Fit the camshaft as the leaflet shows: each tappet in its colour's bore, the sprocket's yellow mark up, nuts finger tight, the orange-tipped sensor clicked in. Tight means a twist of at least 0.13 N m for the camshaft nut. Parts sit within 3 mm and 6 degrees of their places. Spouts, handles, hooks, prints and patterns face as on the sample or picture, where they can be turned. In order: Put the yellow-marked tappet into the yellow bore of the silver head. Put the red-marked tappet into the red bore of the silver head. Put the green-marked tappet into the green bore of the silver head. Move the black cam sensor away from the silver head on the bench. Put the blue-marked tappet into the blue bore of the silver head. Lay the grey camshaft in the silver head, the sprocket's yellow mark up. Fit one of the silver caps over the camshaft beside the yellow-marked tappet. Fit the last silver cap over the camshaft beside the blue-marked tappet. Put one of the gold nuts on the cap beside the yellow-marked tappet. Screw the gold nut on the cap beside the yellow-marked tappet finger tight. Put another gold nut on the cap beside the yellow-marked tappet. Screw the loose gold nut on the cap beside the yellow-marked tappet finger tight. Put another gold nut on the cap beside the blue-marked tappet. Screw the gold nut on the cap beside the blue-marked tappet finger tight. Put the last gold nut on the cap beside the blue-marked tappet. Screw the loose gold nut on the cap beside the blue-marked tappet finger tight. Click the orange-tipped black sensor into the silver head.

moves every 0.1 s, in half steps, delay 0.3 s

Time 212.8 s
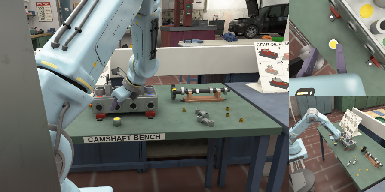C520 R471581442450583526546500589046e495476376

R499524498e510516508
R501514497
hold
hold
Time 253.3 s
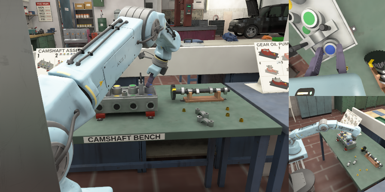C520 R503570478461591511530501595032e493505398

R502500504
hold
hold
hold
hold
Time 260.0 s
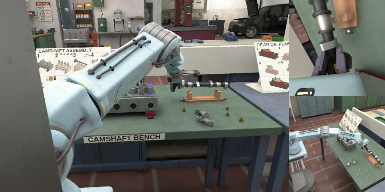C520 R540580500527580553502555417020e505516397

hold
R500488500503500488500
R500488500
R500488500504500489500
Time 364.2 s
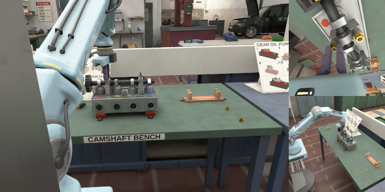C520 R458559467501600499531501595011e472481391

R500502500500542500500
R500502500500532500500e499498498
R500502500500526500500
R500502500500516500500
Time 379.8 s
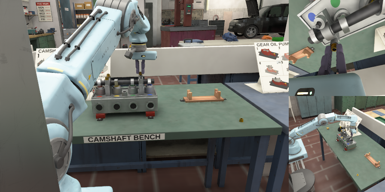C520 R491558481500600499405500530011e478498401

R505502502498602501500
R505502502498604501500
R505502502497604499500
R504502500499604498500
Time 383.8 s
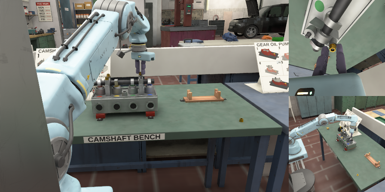C520 R491558482499600499418500557020e476500403

R502500490502394499500
R503500492501394502500e524496489
R506500493501396502500
R506500493500398500500
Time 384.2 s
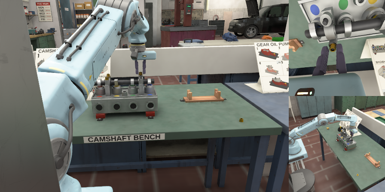C520 R491558480500600499402500480020e478497401

R506500493500400500500
R507500497501402502500
R506500499501434502500
R502500499502474499500
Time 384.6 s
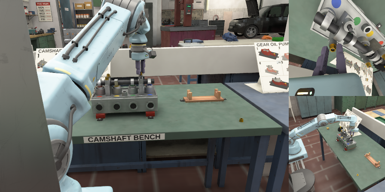C520 R491558479500600499445499416020e483497399

hold
R500500500500500500500
hold
hold
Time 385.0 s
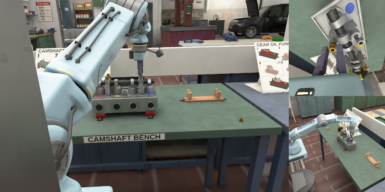C520 R492558478500600499481499402020e485497398

R502498504500500500487
R501498506500508500500
R498500505500542500500
R495500504500580500500
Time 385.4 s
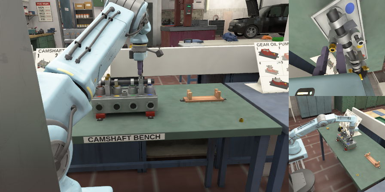C520 R492558478500600499481499402020e485497398

R495500504500596500500
R495500504500600500500e492500506
R496500506497602499500
R496500506498604501500
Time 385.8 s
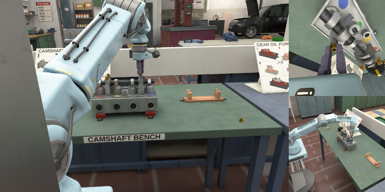C520 R492558479499600499452499412012e483497399

R499500507500606500500
R499502507499604498500
R501502506499604498500
R501500506500606500500
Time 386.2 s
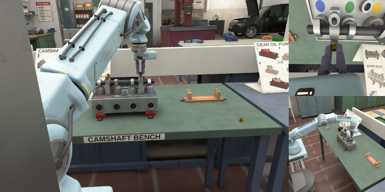C520 R491558480499600499402499480011e480498400

R502500505500604500500
R504502505497604499500
R504502505498604501500
R506502504500604500500e495506504
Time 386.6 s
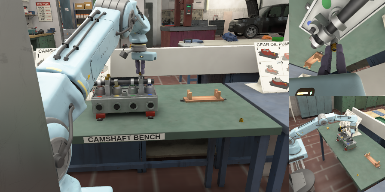C520 R492558481499600499417500556011e477498402

R505502502499604498500
R505502502497604499500
R506502499498606501500
R506502499500606500500
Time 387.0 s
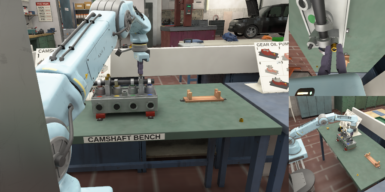C520 R492558482500600499481501598011e475500403

R505502498499604498500
R505502496499604498500
R503502497500604500500
R502502495498604501500e493496499
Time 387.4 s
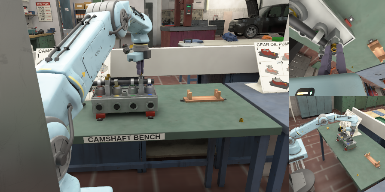C520 R494558482500600499558501582011e472500404

R500502496497604499500
R499502494498604501500
R498502495500604500500
R498502495499602498500
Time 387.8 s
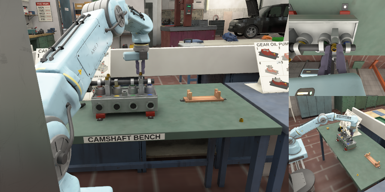C520 R494558481499600499599501517011e470500404

R497502497497568499500
R497502499498528501500
hold
hold
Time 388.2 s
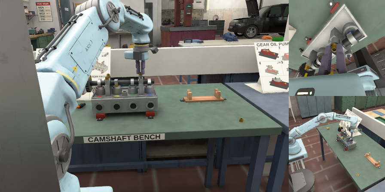C520 R494558480500600499583500444011e466499404

R501502497500498500510
R505502496500490500508
R506502499500454500500
R505498506501416502500
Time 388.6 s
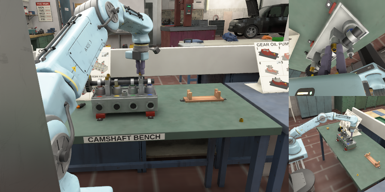C520 R494558480500600499580500439011e465499404

R503500507501398502500
R501500508502394499500
R500500509502394499500
R498500510500394500500
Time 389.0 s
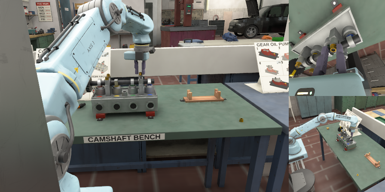C520 R495558480499600499598500479020e467499404

R497500508500394500500
R494500505501394502500
R493498503501394502500
R493500503500394500500
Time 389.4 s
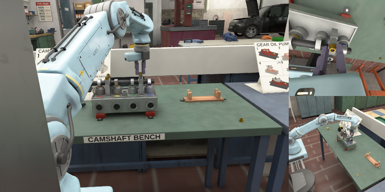C520 R495558482500600499583501556020e471501405

R493500503500396500500
R492500501500394500500e513500494
R490500498502394499500
R491500495501394502500
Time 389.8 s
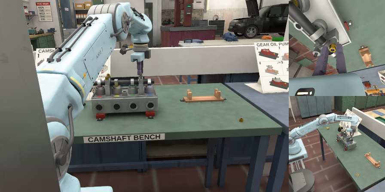C520 R493558483500600499517501599020e473502405

R493500494500394500500
R496502495500394500500
R495498494503394501500
R497500493501396502500
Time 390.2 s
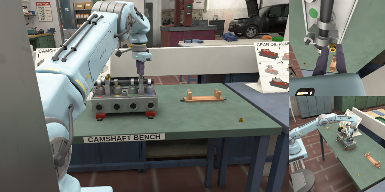C520 R491558482499600499441501581020e475501403

R498500490500396500500
R500500491502394499500
R503498492503394501500
R503500492500394500500
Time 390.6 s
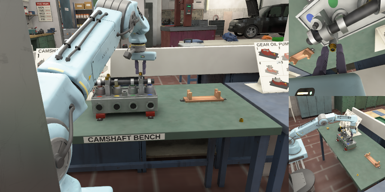C520 R490558481499600499401499514020e478499402

R504500494500396500500e523500492
R506498493501398502500
R508500494501400502500
R507502497502402499500
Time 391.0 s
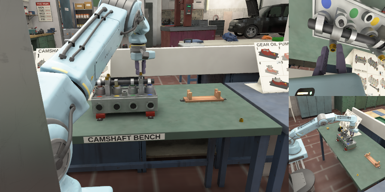C520 R491558479500600499422499437020e481497400

R506500499502434499500
hold
R500500500500496500500
hold
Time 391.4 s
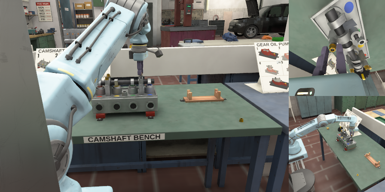C520 R492558478500600499483499401020e485497398

R500500500500500500487
R500500504
R499500507500504500500
R497500503498536501500
R496500502498574501500
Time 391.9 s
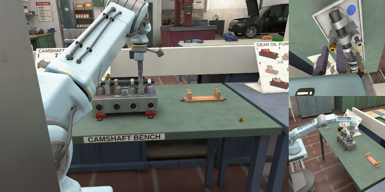C520 R493558478500600499488499401018e485497398

R495500502500596500500
R495500504500600500500
R495500504498602501500
R496500506499600498500
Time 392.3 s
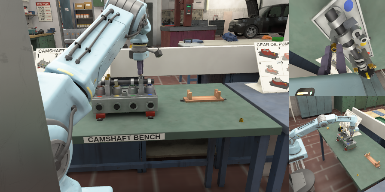C520 R492558479499600499461499408011e484498399

R498500505497600499500e490508507
R498500505497604499500
R501500506500606500500
R501500506500604500500
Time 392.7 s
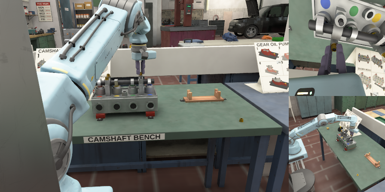C520 R491558480499600499408499460011e480497400

R502502505499606498500
R502502505497608499500
R504502505498606501500
R503502503500604500500
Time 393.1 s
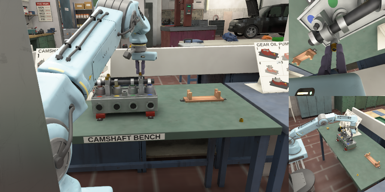C520 R491558481499600499407500537011e478498401

R505502502499606498500
R504502500497606499500
R504502500498606501500
R504502498500606500500
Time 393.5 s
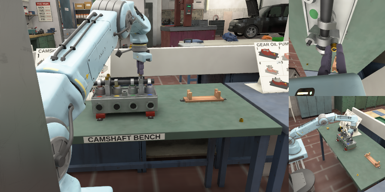C520 R492558482500600499462501593011e475500403

R504502498500606500500e496498500
R503502497498606501500
R503502497498606501500
R502502495497606499500
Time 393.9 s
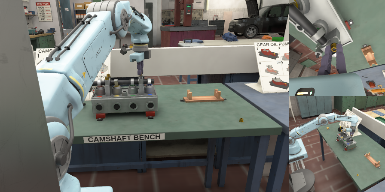C520 R493558482500600499541501591011e472500404

R500502496497606499500
R499502494498606501500
R498502495500604500500
R498502495499606498500
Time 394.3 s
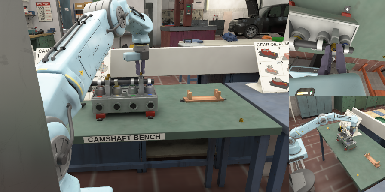C520 R494558481500600499594501533011e470500404

R496502495497582499500
R497502499500538500500
hold
R498502501500500500500
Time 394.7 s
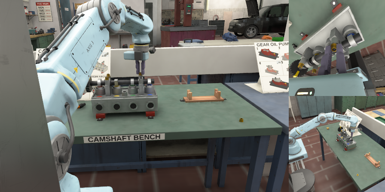C520 R494558480500600499589500455011e466499404

hold
hold
R501502497500498500510
R503502497500490500508
R504500500500454500500
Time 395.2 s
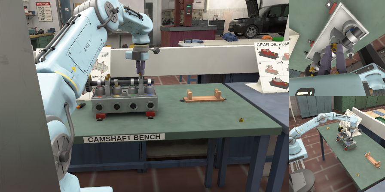C520 R494558480500600499580500440011e465499404

R507498506500416500500
R504500509500398500500
R501500508501394502500
R499500507501394502500
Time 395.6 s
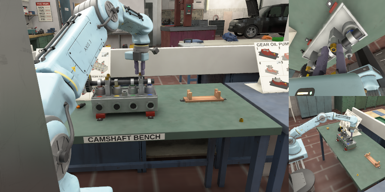C520 R494559480500600499588500453019e466498404

R499500507500394500500
R495500509500394500500
R494500507501394502500e517506499
R494500505501394502500e515502495
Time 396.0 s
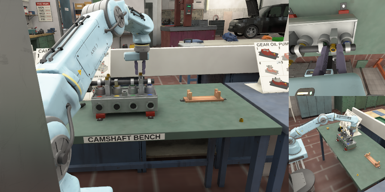C520 R495558481499600499596501529019e470500404

R493500503503394501500e512498497
R490500502502394499500e508498499
R491498500500394500500
R493500499500394500500
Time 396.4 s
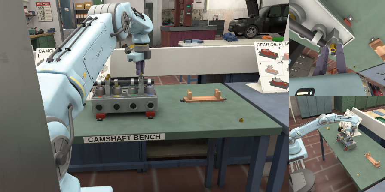C520 R494558483499600499545501589019e473502404

R494502496500396500500
R493500494502394499500
R493498494503394501500
R495500494501394502500
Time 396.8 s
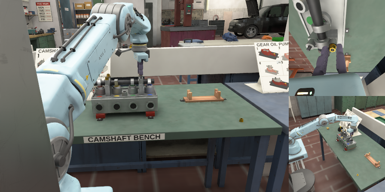C520 R492559483499600499467501594019e475502404

R497500493500394500500
R497500493500394500500
R500500491500394500500
R505500491502396499500
